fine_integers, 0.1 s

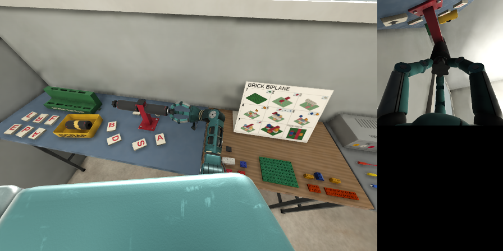R -14 573 146, -97 26 -1, -18 -64 74, 36, tips 0 -25 152, 23 13 152, -23 13 152. Base. Head 86 52. Camera 35 75 653, 4 61 -79, 100 -7 0
-1407,57309,14604,16906,-10350,-18838,3581,0,-2527,15173,2310,1334,15197,-2310,1334,15162,0,0,0,15007,9068

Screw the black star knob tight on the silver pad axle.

-1406,57329,14698,16673,-10478,-18702,2163,0,-2125,14972,1715,936,15001,-1805,931,14963,2,0,-2,14995,9069
